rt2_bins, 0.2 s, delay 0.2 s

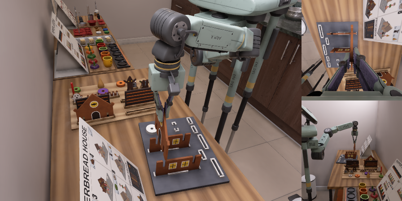R 739 247 233, -1 0 -100, 87 -49 -1, 7. Base. Camera 1081 579 618, -53 -61 -59, -77 64 3

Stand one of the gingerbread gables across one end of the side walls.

0 128 128 124 128 128 128 238 128 128 128
